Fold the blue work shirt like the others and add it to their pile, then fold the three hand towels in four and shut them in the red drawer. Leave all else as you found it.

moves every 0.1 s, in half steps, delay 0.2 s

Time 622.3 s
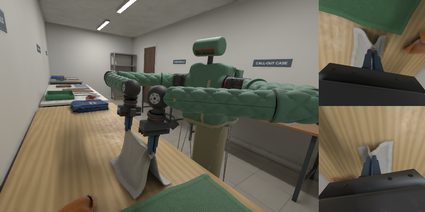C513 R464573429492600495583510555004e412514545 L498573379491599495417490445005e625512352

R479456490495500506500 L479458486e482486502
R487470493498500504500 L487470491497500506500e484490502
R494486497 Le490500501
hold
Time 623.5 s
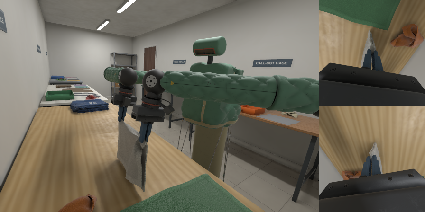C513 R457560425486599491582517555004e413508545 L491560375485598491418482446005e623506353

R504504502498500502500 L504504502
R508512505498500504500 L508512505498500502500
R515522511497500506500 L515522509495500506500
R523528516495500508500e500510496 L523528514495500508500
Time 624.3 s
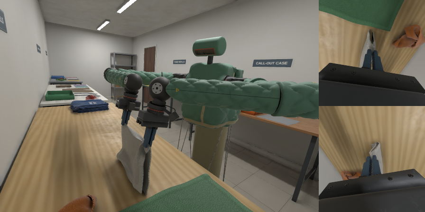C513 R461566427482598488581522554004e412509546 L494566377482598488419478446005e628510352

R540524528495500510500 L540524526493500507500
R536530525495500508500 L538528526495500508500
R534534523495500508500 L534532523495500508500e526518500
R534534523495500508500 L534534523495500508500
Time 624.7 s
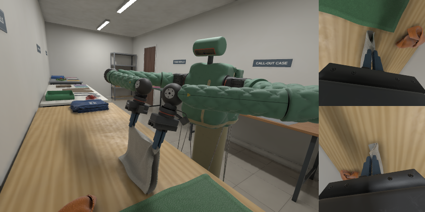C513 R470571433475595483579531553004e412511546 L503571383474595483421469448005e637513352

R534534525495500508500e501520488 L534534523495500508500
R534534525493500507500e502518484 L534534525495500508500
R534536525493500509500 L534534523493500507500
R534534525495500510500 L534534523493500507500
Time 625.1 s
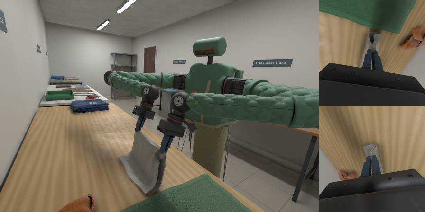C513 R477579438470593480577537552004e413515544 L510579388469593480423463448005e644517352

R532534525495500508500 L534536523495500508500
R532534523495500508500 L534536525495500508500
R532534523495500508500 L532534523495500508500
R534536525495502508500 L534534523493500507500
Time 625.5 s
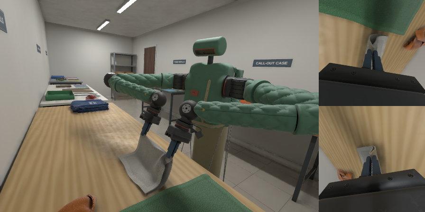C513 R484587443464590476575543550004e413520541 L518587392464590477425457450005e651522353

R534536525495500508500 L534534525493500507500
R534534525495500508500e508528475 L534534525495500508500
R534534527495500506500e510526475 L534534523495500506500
R534534525497500506500 L534534525495500506500
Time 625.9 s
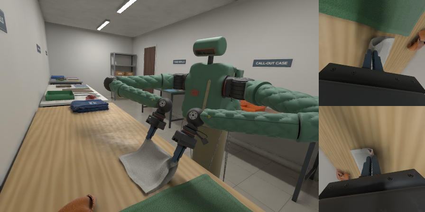C513 R491595447459587473573549548004e415526536 L525595397459587473427451452005e657528354

R498496502500500500500 L500496502500500500500
hold
hold
hold
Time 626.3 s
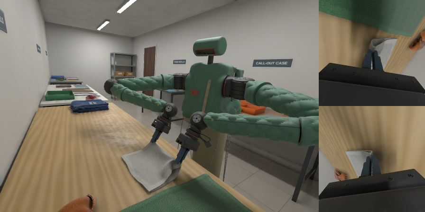C513 R496600451457585471571552548004e416530532 L528598399457586472428449452005e660530355

hold
hold
hold
R502498500 L500498500
R502498498 L502498498 B500498500
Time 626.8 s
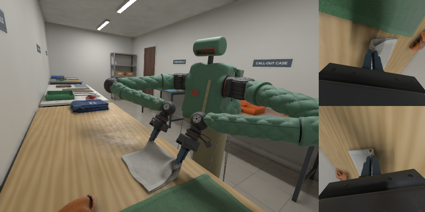C513 R495598450458586471572551548004e416528533 L528598400457586472428449452005e660530355

R504498496 L504498496 B499497500
R504498496 L505496494 B499495500
R507496495 L507496493 B498494500
R507496491 L509496491 B498493500
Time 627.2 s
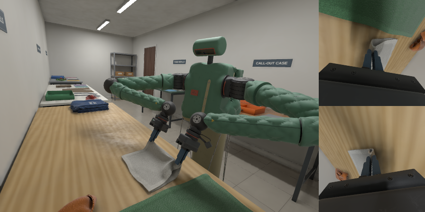C513 R495598449458586471572551548004e415529533 L528598399457586472428449452005e661530356

R509498489 L511496487 B498491500
R511498485 L511496485 B498490500
R512498483 L512498483 B497489500
R514498481 L514498481 B497488500
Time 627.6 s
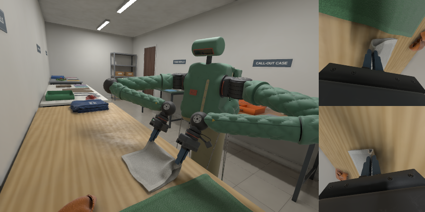C513 R495598449458586472572551548004e415529532 L528598399457586472428449452005e662529359

R516496481 L516496479 B497487500
R516496479 L516496479 B497486500
R516498477 L516496477 B496485500
R518498476e513500465 L516498475 B496484500
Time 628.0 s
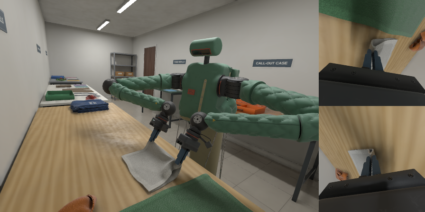C513 R495598449458586472572551548004e414530531 L528598399457586472428449452005e665529364

R518498478 L518496478 B496484499
R518498476 L518496476 B496484500
R518498476 L518496476 B496484500
R519496474 L521498472e523490508 B496483500
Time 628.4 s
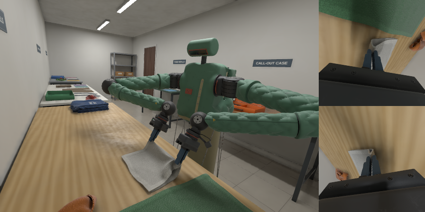C513 R495598450458586472572551547004e413530530 L528598400457586473428449452005e667528372

R518496476 L519498474 B496483500
R516496475 L516496475 B496484500
R518498476 L518496476 B496484500
R518498476 L518496476 B496484500
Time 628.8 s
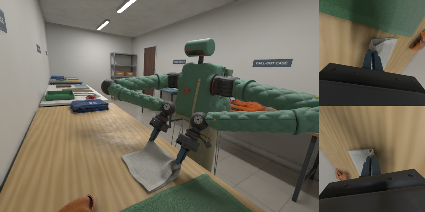C513 R495598450458586472572551548004e412531529 L528598399457586472428449452005e670526380

R516496477 L518496478 B496485500
R516496479 L516496477 B496485500
R516498481e515496473 L514496479 B497486500
R514498481e514500475 L514496481 B497488500
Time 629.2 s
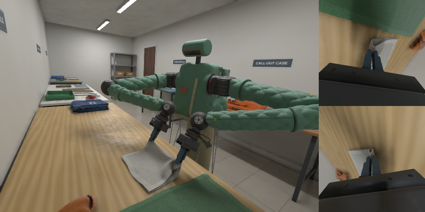C513 R495598450458586472572551547004e412532529 L528598400457586473428449452005e672525388

R512496481e512502479 L514498481 B497489500
R511498485 L513498485 B497489500
R511496487 L511496487 B498490500
R507496491 L507494491 B498492500
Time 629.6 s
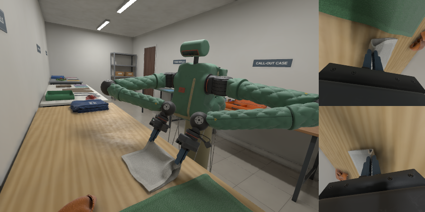C513 R495598450458586472572551548004e411532528 L528598399457586473428449452005e673524394

R507498493 L507496491 B498493500
R507498495 L507498493 B499495500
R504496496 L505498494 B499496500
R502496498
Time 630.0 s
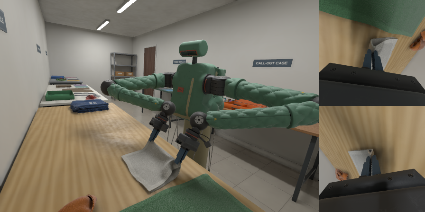C513 R495598450458586472572551548004e411532529 L528598400457586472428449452005e673524399

L502496502
hold
R500498502
hold
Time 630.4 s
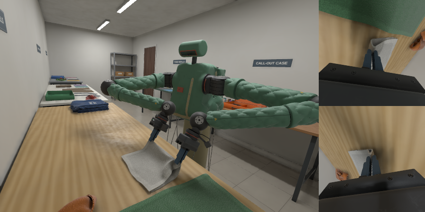C513 R495598450458586471572551548004e411532529 L528598400457586472428449452005e673524400

hold
L500496502
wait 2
R504502504 L504500504
R509506509 L509506509
R517514514 L517514514498500502500
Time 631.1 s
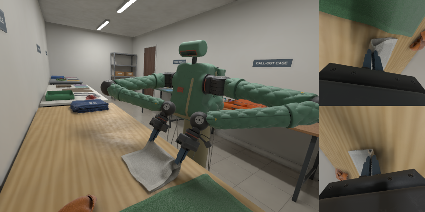C513 R495598450458586471572551547004e411532529 L528598400457586472428449452005e674524400

R522520518498500502500 L525520516
R526524521498500504500 L528522519498500502500
R524524520 L526522519498500502500
R519518516 L519518514
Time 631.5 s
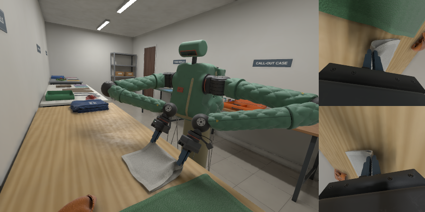C513 R498601452457586471571552547004e412535527 L531601402457586472429448453005e677525402

R511510511 L511510511
R503504506 L505504507498500500500
hold
R500498504
